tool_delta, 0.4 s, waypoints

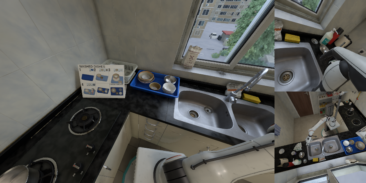R 937 492 229, -2 100 0, 94 2 34, 133, tips 21 -10 177, 34 143 178, 9 144 178, -14 57 93, -31 56 84. Base. Camera 1480, 0 71 71, 100 0 0

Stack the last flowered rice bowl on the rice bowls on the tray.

R495508500498500500500t500501500m500501500r500500500l501500500 B500500500
